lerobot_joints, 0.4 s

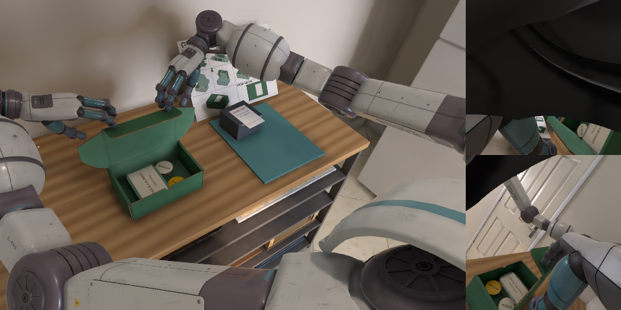R joints 76 11 -51 53 114 -90 -83, 750 89 1094, -16 42 -89, -42 79 45, 73, tips 21 12 153, 30 105 154, 6 104 154. L joints 62 37 -23 58 113 -104 -101, 743 323 1099, 13 -56 -82, 38 79 -48, 72, tips 21 -12 153, 30 -105 154, 6 -104 154. Torso joints 555. Base. Camera 64 425 1650, 54 -46 -71, -57 -82 9
{"right_j1.pos": 75.8, "right_j2.pos": 11.5, "right_j3.pos": -51.3, "right_j4.pos": 52.7, "right_j5.pos": 114.1, "right_j6.pos": -89.9, "right_j7.pos": -82.9, "right_grip.pos": 61, "right_thumb_x.pos": 21.5, "right_thumb_y.pos": 11.6, "right_thumb_z.pos": 153.3, "right_index_x.pos": 30.2, "right_index_y.pos": 105.2, "right_index_z.pos": 154.4, "right_middle_x.pos": 6.3, "right_middle_y.pos": 104.0, "right_middle_z.pos": 154.5, "left_j1.pos": 62.0, "left_j2.pos": 37.0, "left_j3.pos": -23.0, "left_j4.pos": 58.4, "left_j5.pos": 113.1, "left_j6.pos": -104.5, "left_j7.pos": -100.8, "left_grip.pos": 61, "left_thumb_x.pos": 21.2, "left_thumb_y.pos": -11.8, "left_thumb_z.pos": 153.2, "left_index_x.pos": 29.5, "left_index_y.pos": -104.6, "left_index_z.pos": 154.3, "left_middle_x.pos": 5.6, "left_middle_y.pos": -103.8, "left_middle_z.pos": 154.2, "t1.pos": 555.0, "forward.pos": 0.0, "left.pos": 0.0, "turn_left.pos": 0.0}

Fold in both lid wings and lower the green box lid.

{"right_j1.pos": 72.8, "right_j2.pos": 14.6, "right_j3.pos": -51.2, "right_j4.pos": 60.0, "right_j5.pos": 111.3, "right_j6.pos": -82.0, "right_j7.pos": -74.9, "right_grip.pos": 61, "right_thumb_x.pos": 21.7, "right_thumb_y.pos": 12.1, "right_thumb_z.pos": 153.1, "right_index_x.pos": 29.3, "right_index_y.pos": 103.6, "right_index_z.pos": 154.4, "right_middle_x.pos": 6.3, "right_middle_y.pos": 103.9, "right_middle_z.pos": 154.5, "left_j1.pos": 56.7, "left_j2.pos": 39.2, "left_j3.pos": -20.7, "left_j4.pos": 65.8, "left_j5.pos": 111.8, "left_j6.pos": -95.8, "left_j7.pos": -94.9, "left_grip.pos": 60, "left_thumb_x.pos": 21.3, "left_thumb_y.pos": -11.9, "left_thumb_z.pos": 153.2, "left_index_x.pos": 29.5, "left_index_y.pos": -104.6, "left_index_z.pos": 154.2, "left_middle_x.pos": 6.3, "left_middle_y.pos": -104.1, "left_middle_z.pos": 154.2, "t1.pos": 555.0, "forward.pos": 0.1, "left.pos": 0.0, "turn_left.pos": 0.0}
